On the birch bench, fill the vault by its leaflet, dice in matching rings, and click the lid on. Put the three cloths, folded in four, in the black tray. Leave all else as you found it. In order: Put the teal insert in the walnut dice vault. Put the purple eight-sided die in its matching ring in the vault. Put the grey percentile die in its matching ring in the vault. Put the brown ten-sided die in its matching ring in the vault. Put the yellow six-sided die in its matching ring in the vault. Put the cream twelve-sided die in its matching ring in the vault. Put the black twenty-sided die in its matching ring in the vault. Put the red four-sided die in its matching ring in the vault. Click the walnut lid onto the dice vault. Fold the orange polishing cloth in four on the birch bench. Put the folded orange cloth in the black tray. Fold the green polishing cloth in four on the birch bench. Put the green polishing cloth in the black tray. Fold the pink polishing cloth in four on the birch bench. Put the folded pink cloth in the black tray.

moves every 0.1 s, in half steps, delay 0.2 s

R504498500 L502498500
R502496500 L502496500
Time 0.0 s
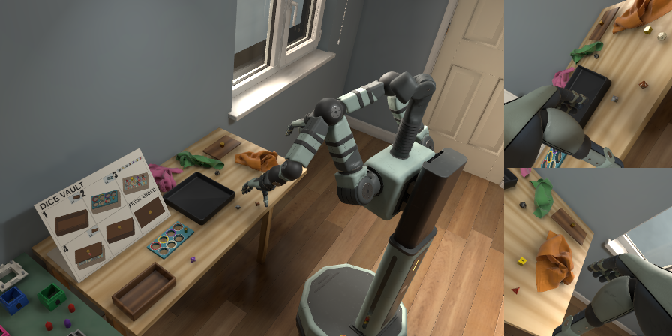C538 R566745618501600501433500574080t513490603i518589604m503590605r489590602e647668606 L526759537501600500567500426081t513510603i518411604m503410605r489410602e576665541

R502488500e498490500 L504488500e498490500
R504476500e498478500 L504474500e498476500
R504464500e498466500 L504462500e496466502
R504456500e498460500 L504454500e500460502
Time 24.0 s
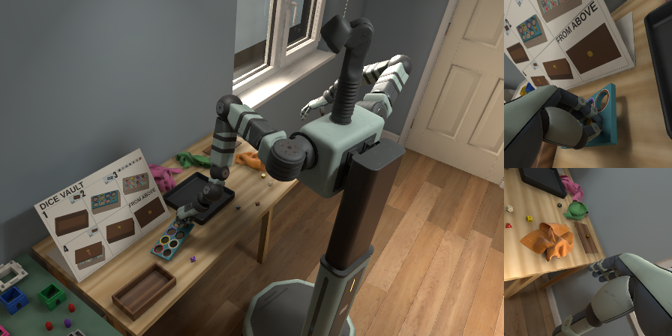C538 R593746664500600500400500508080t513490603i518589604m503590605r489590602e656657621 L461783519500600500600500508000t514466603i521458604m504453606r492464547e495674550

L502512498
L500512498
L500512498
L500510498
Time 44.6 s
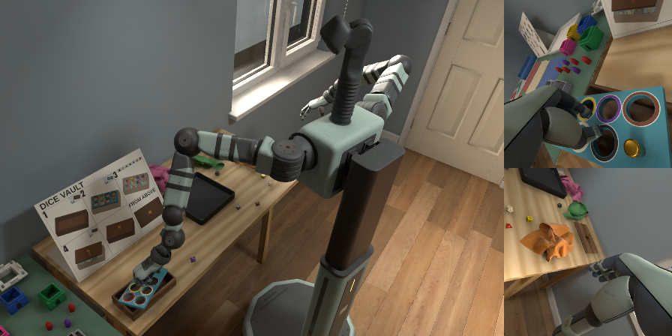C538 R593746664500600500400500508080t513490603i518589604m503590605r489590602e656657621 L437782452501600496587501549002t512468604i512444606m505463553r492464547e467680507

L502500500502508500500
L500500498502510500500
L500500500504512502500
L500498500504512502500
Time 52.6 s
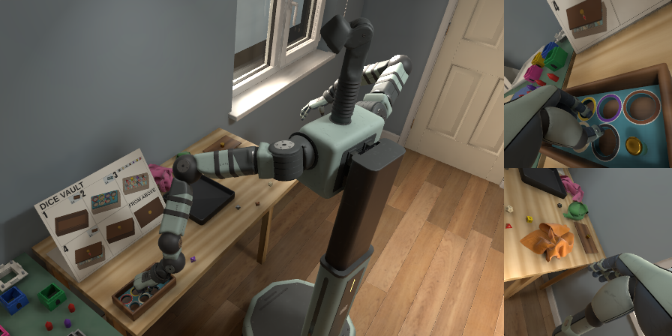C538 R593746664500600500400500508080t513490603i518589604m503590605r489590602e656657621 L436794454500600507600500510004t513470604i513444606m505463553r492464547e467697495

hold
Lt500502500i500498500
Lt500509500i500494500m500501503r500501502
Lt500514499i500491499m500501506r500502505
Lt500510500i501492499m500501506r500502505
Lt500505500i501497499m500500505r500501505
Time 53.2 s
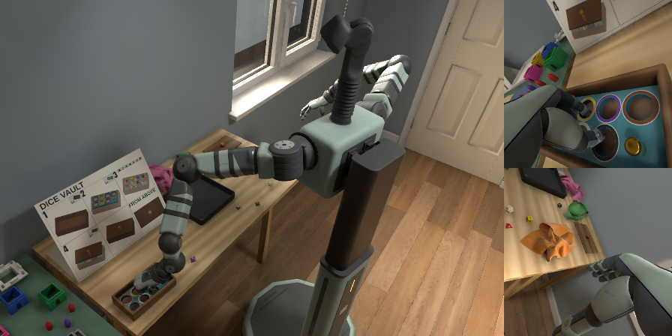C538 R593746664500600500400500508080t513490603i518589604m503590605r489590602e656657621 L436794454500600507600500510012t513476604i512439606m505463554r492465548e467697495

Li500502500m500500504r500500504
Lt500499500i500504500
Lt500499500i500504500m500500502r500500502
hold
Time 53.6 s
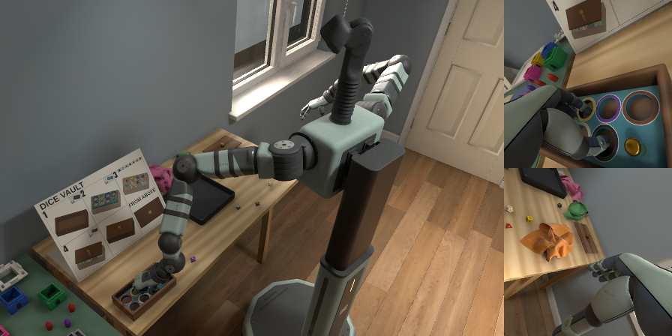C538 R593746664500600500400500508080t513490603i518589604m503590605r489590602e656657621 L436794454500600507600500510022t513484604i513435605m505464561r492466554e467697495

hold
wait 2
L502490498
L502478498498498500500
L502466500496496500500
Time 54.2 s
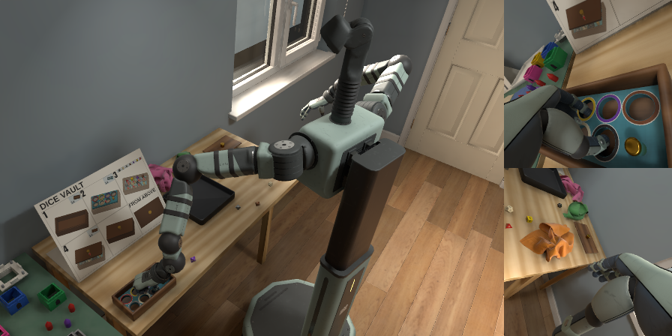C538 R592746664500600500400500508080t513490603i518589604m503590605r489590602e656657621 L436794454500600507600500510019t513483604i513438605m505464562r492466555e467697495

L500460500494494500500
L500456500494494498500
L502458500494494498500
L502466498496494500500
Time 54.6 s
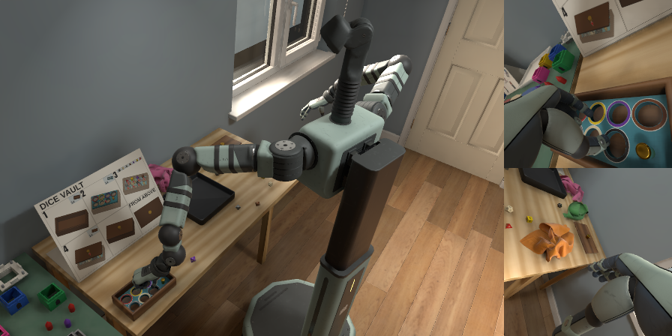C538 R592746664500600500400500508080t513490603i518589604m503590605r489590602e656657621 L436787454500600504599500513019t513483604i513438605m505464562r492466555e466692498

L502476498496496500500
hold
hold
hold
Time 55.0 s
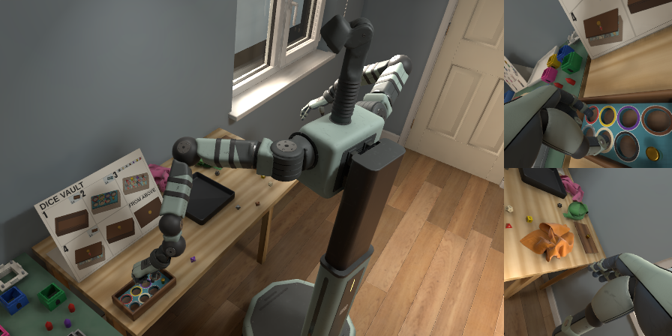C538 R593746664500600500400500508080t513490603i518589604m503590605r489590602e656657621 L436781454500600500599500516019t513483604i513438605m505464562r492466555e466686502

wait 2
Lt500503501i500496502m500500504
Lt500511502i502489502m499496519
Lt500521500i504480500m499477536
Lt500523498i505480499m500456537
Lt500517497i505487498m501456522
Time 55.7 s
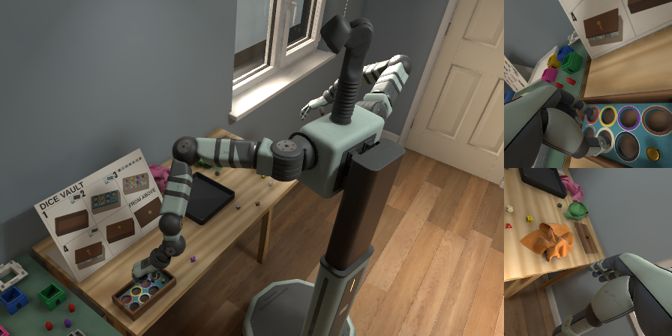C538 R593746664500600500400500508080t513490603i518589604m503590605r489590602e656657621 L436781454500600500599500516026t513487605i513433607m505464569r492466555e466685503

Li503492498m501468506
Li502496499m501484500
hold
hold
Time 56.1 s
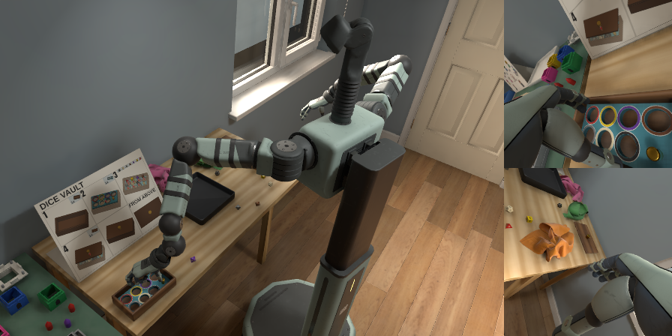C538 R593746664500600500400500508080t513490603i518589604m503590605r489590602e656657621 L436781454500600500599500516081t512509603i519414605m505417606r492466555e466685503

hold
hold
L508498506500494500500t500492502i500505501m500503500
L517498515500486500500t500488502i500509501m500506500
L525498525500478500500t500486501i500511501m500509500
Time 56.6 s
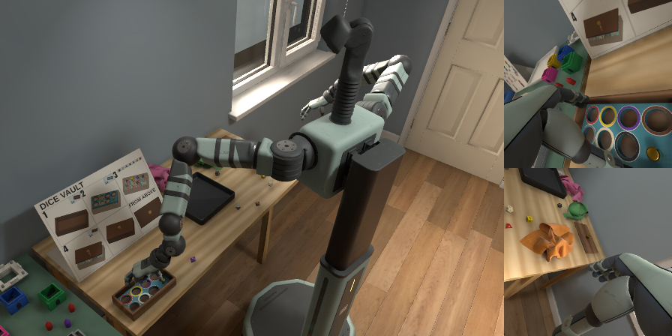C538 R593746664500600500400500508080t513490603i518589604m503590605r489590602e656657621 L436781454500600500599500516081t513510603i520411604m506410605r492466555e466685503

L529498529500474500500t500488500i500510500m500510500
L531500531500472500500t500490500i500510500m500511500
L533500531500472500500i500510500m500511500
L533500531500472500500t500493500i500510500m500511500e514480541
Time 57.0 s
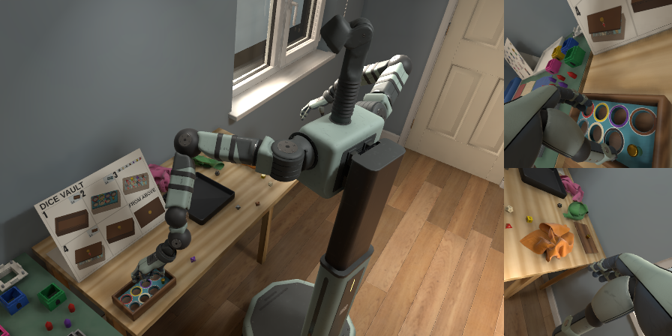C538 R592746664500600500400500508080t513490603i518589604m503590605r489590602e656657621 L441781459500600500595500530062t513496605i520423606m506420605r492466555e467680508

L533500531500472500500i500504500m500505500
L531500531500472500500i500503500m500505500
L531498531500472500500i500502500m500502500
L531498531500470500500t501490498i499507499m500506499r500500498
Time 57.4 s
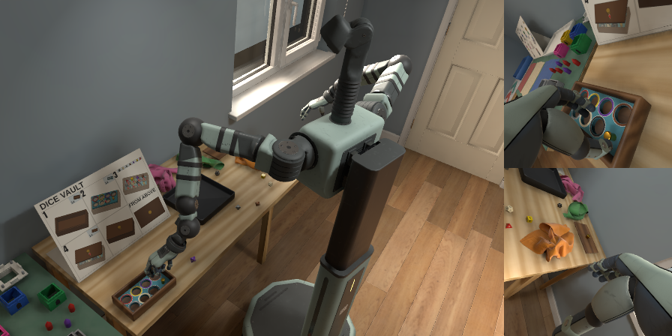C538 R593746664500600500400500508080t513490603i518589604m503590605r489590602e656657621 L448781466500600500587500549042t513487605i520434606m505432605r492466555e469676516

L531500531502470500500t500499500i500501500m500502500r500499500
L531500531502472500500r500500501
L533500529500472500500r500500501
L531500529500472500500
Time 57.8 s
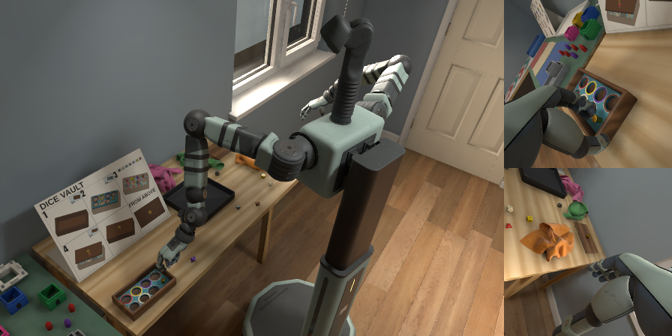C538 R593746664500600500400500508080t513490603i518589604m503590605r489590602e656657621 L454781472500600501575500567031t513481604i519439605m505437605r492466554e473673523

L531500531500472500500
L531500531500472500500
L533504531500474500500
L535518533500480500500
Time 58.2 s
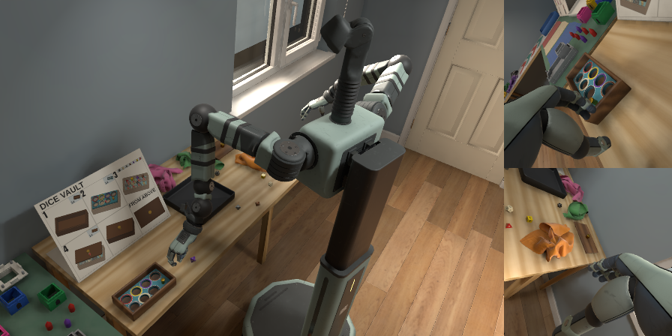C538 R593746664500600500400500508080t513490603i518589604m503590605r489590602e656657621 L461780479500600501559500580036t513485605i520436606m505436605r492466556e476671529

L537530532500488500500
L531534529
L523528519
L512516507
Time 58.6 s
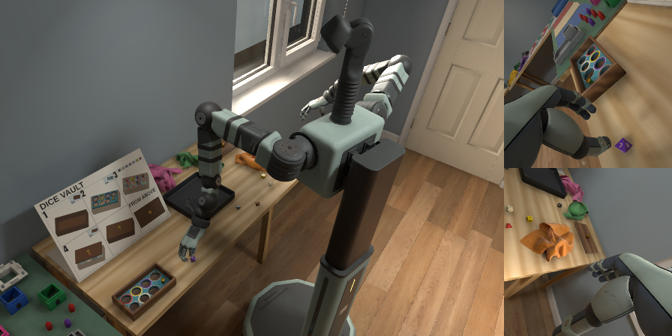C538 R593746664500600500400500508080t513490603i518589604m503590605r489590602e656657621 L468784486500600500547500588036t513485605i520436606m505436605r492466556e480673535

hold
hold
L500500498
hold
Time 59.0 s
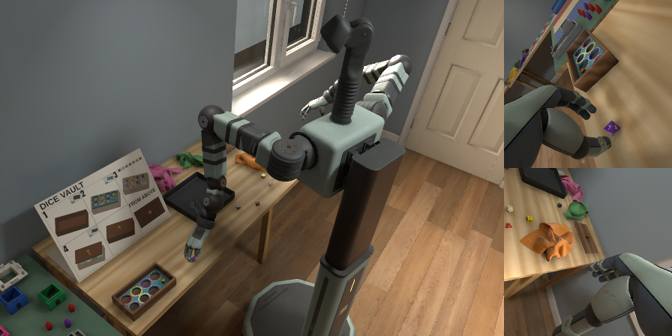C538 R593746664500600500400500508080t513490603i518589604m503590605r489590602e656657621 L471787489500600500547500588036t513485605i520436606m505436605r492466556e482677537

hold
hold
L498500498
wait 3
L500502498
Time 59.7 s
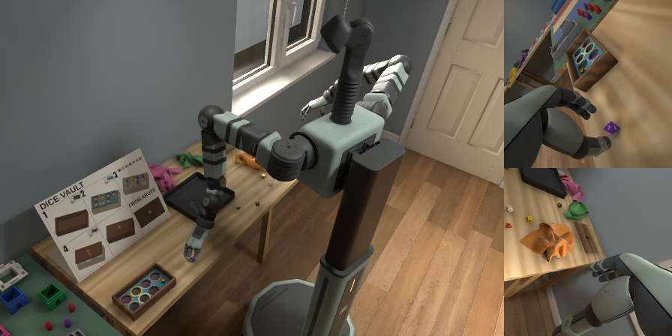C538 R593746664500600500400500508080t513490603i518589604m503590605r489590602e656657621 L471788489500600500547500588036t513485605i520436606m505436605r492466556e482677537

L500506498
L498510500
L498510500500498500500
L498510500
L498510500
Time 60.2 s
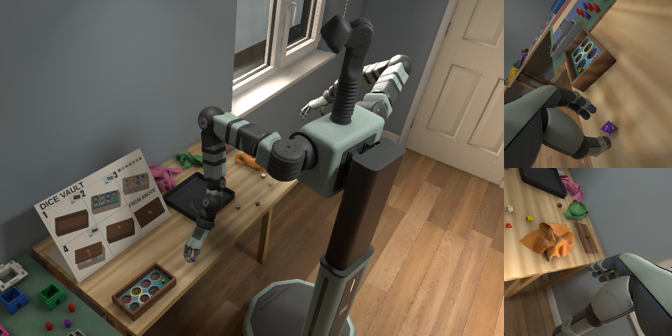C538 R593746664500600500400500508080t513490603i518589604m503590605r489590602e656657621 L471789490500600500546500589036t513485605i520436606m505436605r492466556e482678537

L498510498
L498510498
L500510498
L500510498
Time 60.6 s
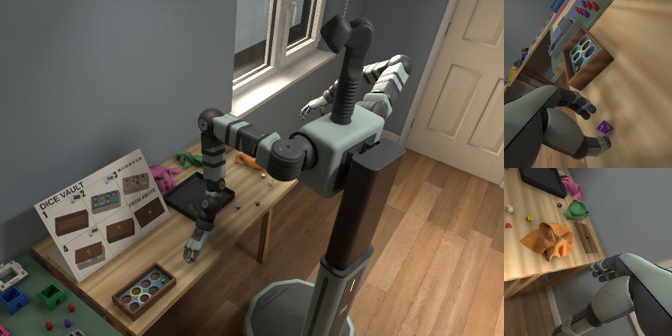C538 R593746664500600500400500508080t513490603i518589604m503590605r489590602e656657621 L471791490500600500546500589036t513485605i520436606m505436605r492466556e482680537

L500510498
L500510498
L500510498
L500508498
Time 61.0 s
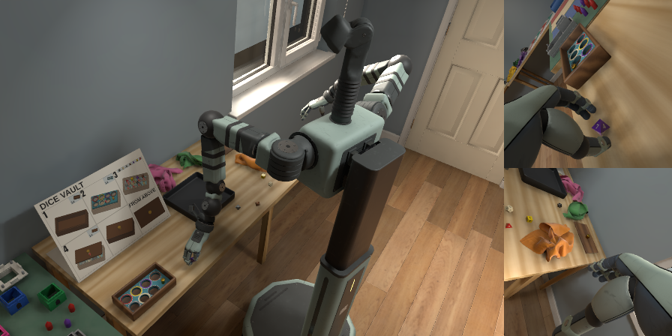C538 R593746664500600500400500508080t513490603i518589604m503590605r489590602e656657621 L471793490500600500546500589036t513485605i520436606m505436605r492466556e482682537

L500504498500500498500
L500504498
L500504498
L502506496
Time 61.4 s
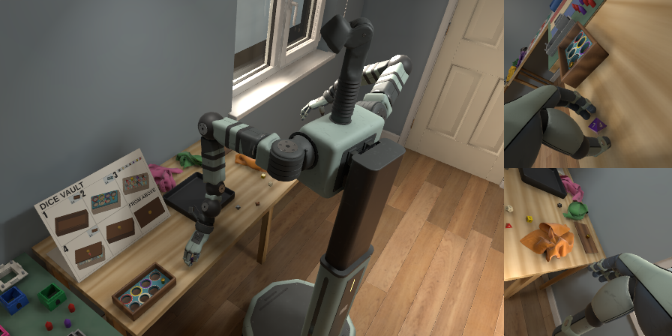C538 R593746664500600500400500508080t513490603i518589604m503590605r489590602e656657621 L470795490500600500546500589036t513485605i520436606m505436605r492466556e482683537

L500504498
L500504498
L500504498
L500504498
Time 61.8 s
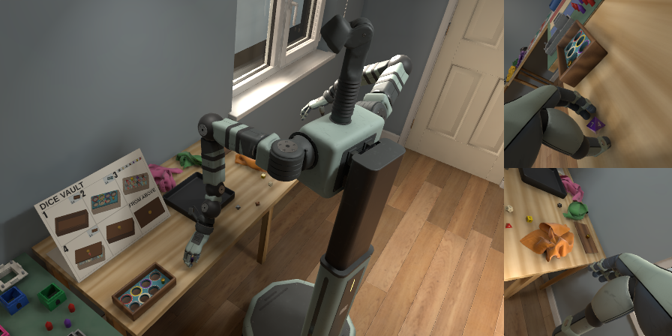C538 R593746664500600500400500508080t513490603i518589604m503590605r489590602e656657621 L471796490501600500546500589036t513485605i520436606m505436605r492466556e482684537

L500500498
Li500499500
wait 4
L500498498t500496500i500504500m500503500
Lt500494500i500506500m500505500
Li500506500m500505500
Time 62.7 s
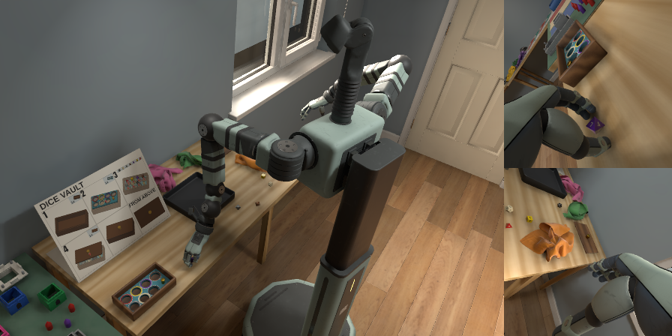C538 R593746664500600500400500508080t513490603i518589604m503590605r489590602e656657621 L471796490501600500546500589037t513485605i520436606m505436605r492466556e482685537

Lt500495500i500506500m500505500
Lt500495500i500506500m500505500
Lt500495500i500506500m500505500
Lt500495500i500506500m500505500
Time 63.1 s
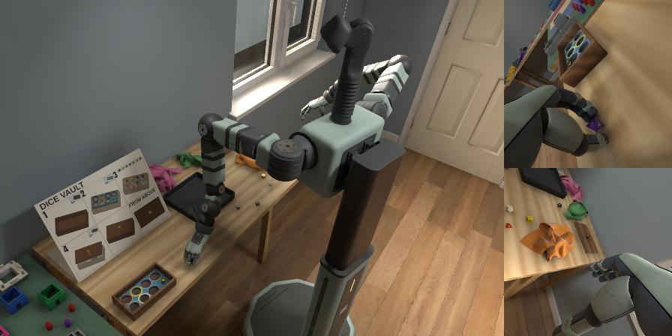C538 R593746664500600500400500508080t513490603i518589604m503590605r489590602e656657621 L471796490501600500546500589025t513479605i520442606m505442605r492466556e482684537

Lt500495500i500506500m500505500
Lt500495500i500506500m500505500
Lt500499500i500507500m500501500
Lt500498499i500504499m500502499
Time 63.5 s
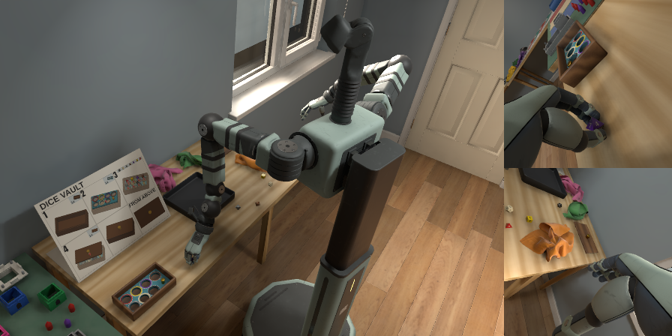C538 R593746664500600500400500508080t513490603i518589604m503590605r489590602e656657621 L471796490501600500546500589013t513474605i520450606m505447606r492466556e482684537

Lt500493498m500504498r500500499
L500498498t501490497i499501498m500505498r500500497
L500496496t500493498i499500499m500503499
L500492496
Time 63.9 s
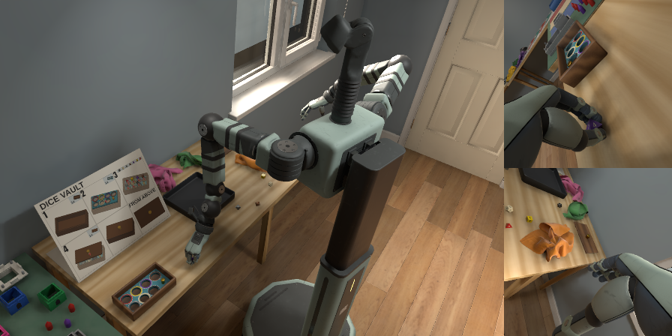C538 R593746664500600500400500508080t513490603i518589604m503590605r489590602e656657621 L471796490501600500546500589009t513473605i520455606m506449605r492466555e482684537

L500490498m499504499r500500498
L500490498t500495499i500502500m499505498r500500498
hold
Lr500499498
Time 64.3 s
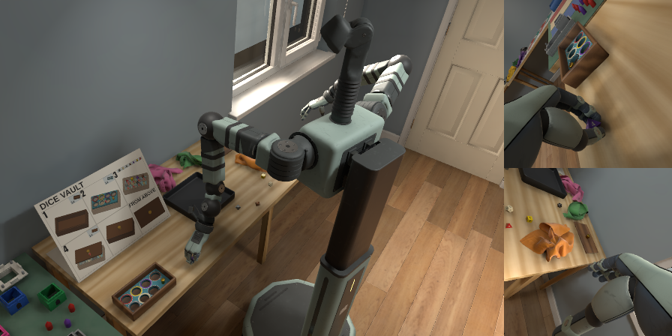C538 R593746664500600500400500508080t513490603i518589604m503590605r489590602e656657621 L470794490500600500546500589008t513471604i520453605m506448606r492466552e481683537

hold
Lt500494498
L500498498
L500486496i499502499
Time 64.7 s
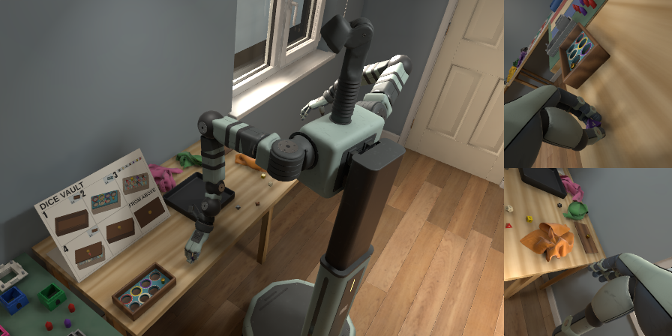C538 R593746664500600500400500508080t513490603i518589604m503590605r489590602e656657621 L470793490501600500546500589008t513472605i520454606m505449606r492465550e481682537

L496470494
L492456490r500499499
L487450487
L481458479500502500500t500493498m500505498
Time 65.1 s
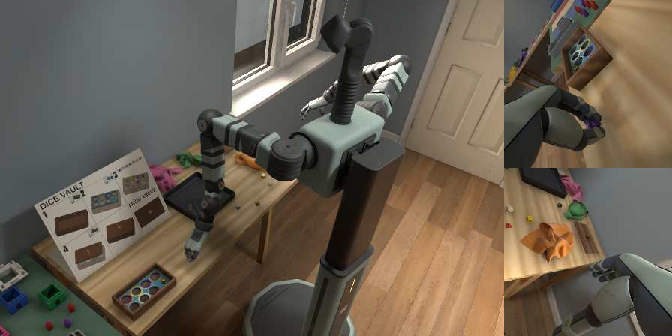C538 R593746664500600500400500508080t513490603i518589604m503590605r489590602e656657621 L470790490501600500546500589008t513472604i520454605m505449606r492465550e481679536

L471470471500504500500
L461484466500506500500t499493498
L452494462500508500500
L450500458500510500500
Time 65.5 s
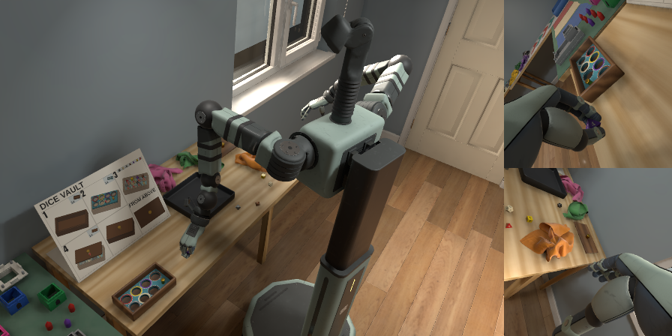C538 R593746664500600500400500508080t513490603i518589604m503590605r489590602e656657621 L466782486500600500547500588008t513471604i520454605m505449606r492464549e479670533

L450500458500508502500
L452500458500508502500
L452500460500508500500
L452500458500508500500
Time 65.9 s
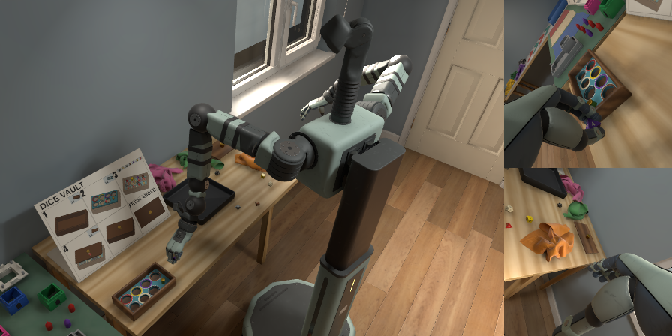C538 R593746664500600500400500508080t513490603i518589604m503590605r489590602e656657621 L456781478500600500552500585008t512471604i520454605m505449606r492464549e474670526

L452498458502508500500
L452500458502508500500
L452502462500508502500
L461514466500506502500
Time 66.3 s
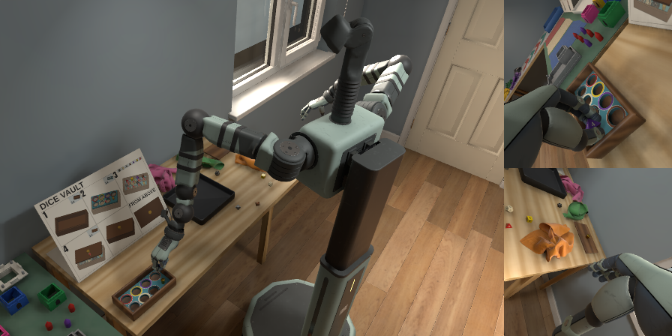C538 R593746664500600500400500508080t513490603i518589604m503590605r489590602e656657621 L445781470500600500557500582008t512471604i520454605m505449606r492464549e471671518

L467524471500504500500
L479528479500502500500
L490524488
L496514494
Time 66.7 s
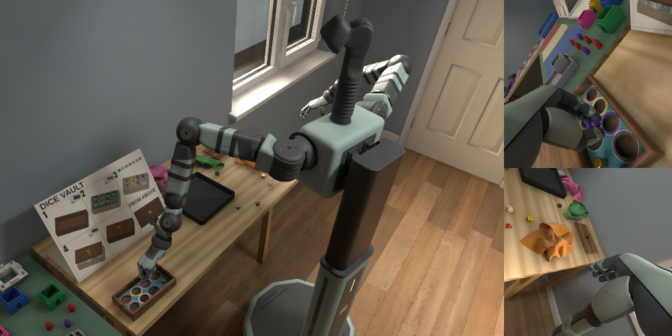C538 R593746664500600500400500508080t513490603i518589604m503590605r489590602e656657621 L436784463500600500561500579008t512471604i520454605m505449606r492464549e468675511

hold
L502500498
hold
hold
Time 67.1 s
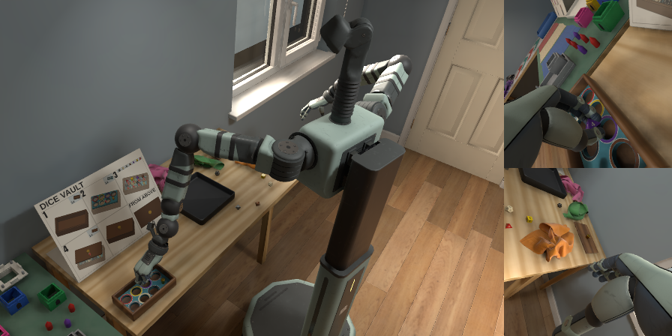C538 R593746664500600500400500508080t513490603i518589604m503590605r489590602e656657621 L435788461500600500561500579008t512471604i520454605m505449606r492464549e467678510

hold
L500500500
L498504502
L496508504500502500500
L496508504
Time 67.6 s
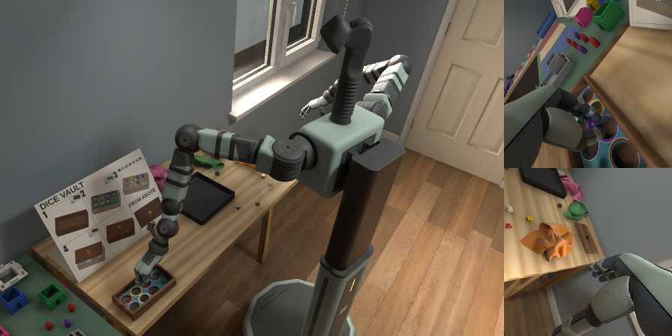C538 R593746664500600500400500508080t513490603i518589604m503590605r489590602e656657621 L435788461500600500561500579008t512471604i520454605m505449606r492464549e467679510

L498508502
L500508500t500494498m500506497r500500499
L500508500
L500506498
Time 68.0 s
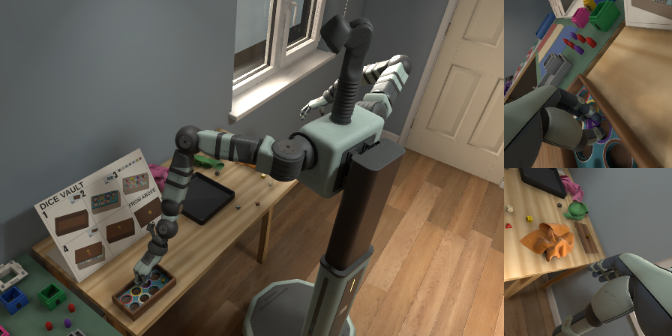C538 R593746664500600500400500508080t513490603i518589604m503590605r489590602e656657621 L434790462500600500562500579008t512471604i520454605m505449606r492464549e467680510

L502504498498500500500
L502504498
L502504500500500500500
L500504498
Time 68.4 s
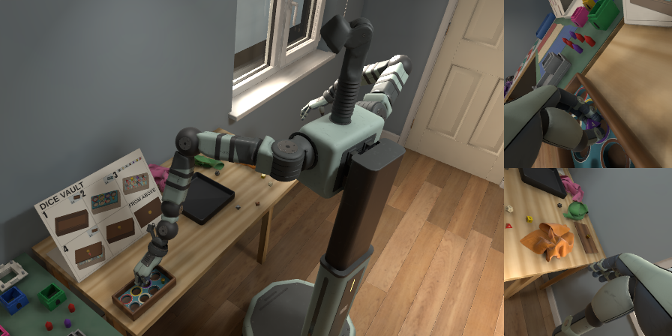C538 R593746664500600500400500508080t513490603i518589604m503590605r489590602e656657621 L434791462500600499562501578008t513472604i520454605m505449605r492464548e467682510

L500504498
L502504498
L502504500
L502500498
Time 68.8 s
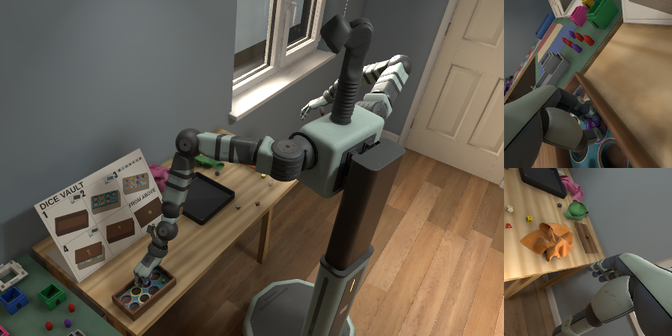C538 R593746664500600500400500508080t513490603i518589604m503590605r489590602e656657621 L434792462500600500562500578008t513472604i520454605m505449605r492464548e467683510

hold
L500500498
hold
hold
hold
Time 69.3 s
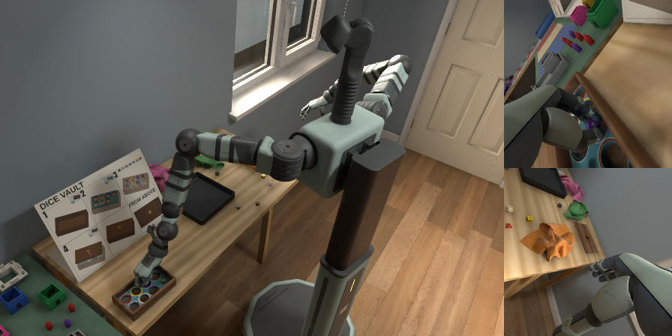C538 R593746664500600500400500508080t513490603i518589604m503590605r489590602e656657621 L434792462500600500562500579008t513472604i520454605m505449605r492464548e467683510

Lt499496499i500501500m500504499
Lt500499500i500501500m500501500
L502498500t500501500i500499500m500499500
hold
L500498498t500501500i500498500
Lt500501500m500499500
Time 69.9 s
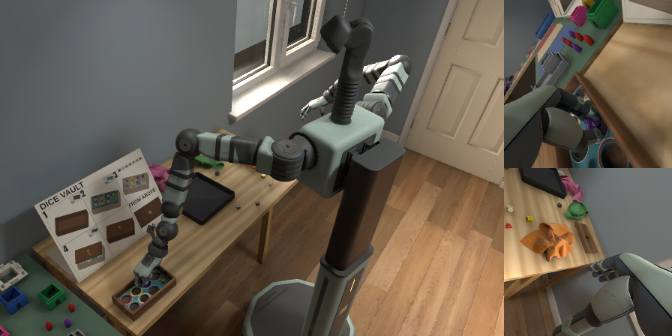C538 R593746664500600500400500508080t513490603i518589604m503590605r489590602e656657621 L434792462500600500562500579009t513473604i520454605m505448606r492464548e467683510

Lt500504500i500496500m500496500
Lt500505500i500492500m500495500r500501503
Li500492500m500497500r500501504
Lt500501500r500501505
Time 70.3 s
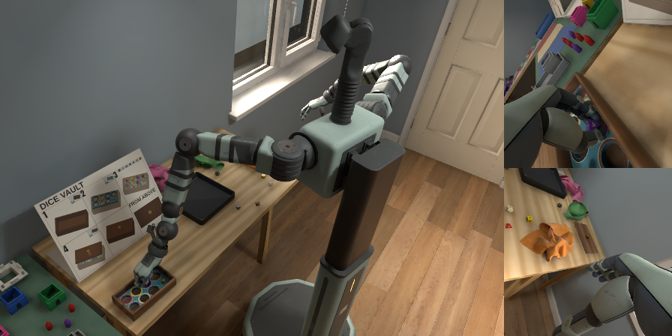C538 R593746664500600500400500508080t513490603i518589604m503590605r489590602e656657621 L434792462500600500562500578013t512475604i520451605m505446605r492464548e467683510

Lr500501504
Lr500501503
hold
Lr500500501
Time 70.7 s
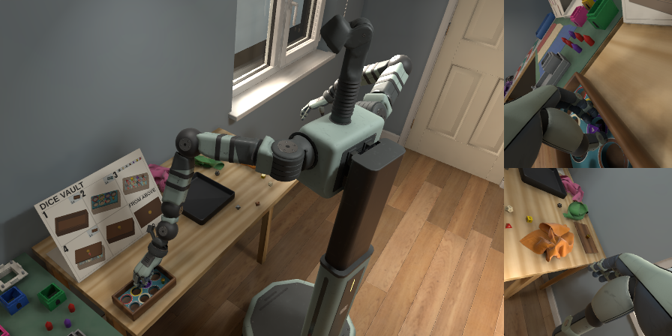C538 R593746664500600500400500508080t513490603i518589604m503590605r489590602e656657621 L434792462500600500562500579022t512478604i520444605m505443605r492466553e467683510

Lr500500501
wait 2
L502492498
L502484498
L500474500
L502470498
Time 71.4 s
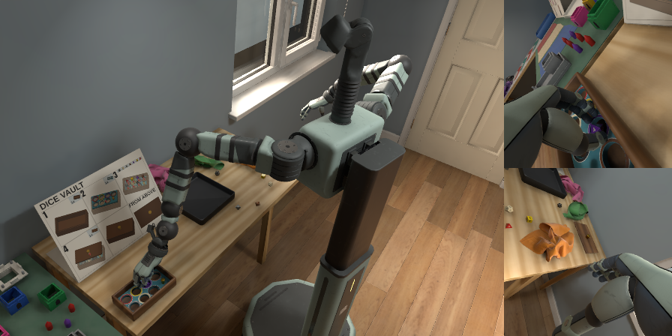C538 R593746664500600500400500508080t513490603i518589604m503590605r489590602e656657621 L434791462500600500562500579022t512478604i520443605m505443605r492466555e467682510

L502466498
L502468498
L500474500
L500482498
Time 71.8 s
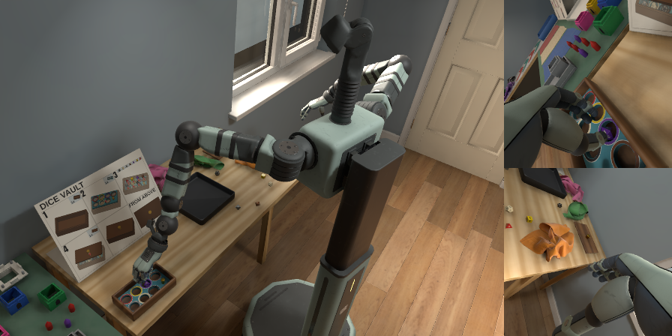C538 R593746664500600500400500508080t513490603i518589604m503590605r489590602e656657621 L434784462500600500562500578022t512478604i520443605m505443605r492466555e467676510

L500490498
hold
hold
L502500498
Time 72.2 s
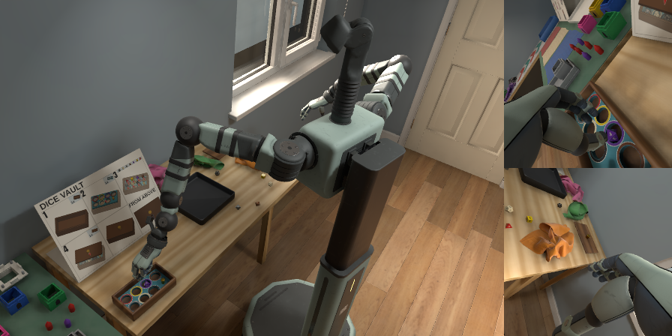C538 R593746664500600500400500508080t513490603i518589604m503590605r489590602e656657621 L434781462500600500562500578022t512478604i520443605m505443605r492466555e468672510

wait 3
L502500498
hold
hold
L515498515500498500500t500504500i500496500m500497500
L529498535500494500500t500507500i500493500m500493500
L542496554500490500500t500507500i500493500
L553496568500488500500i500496500
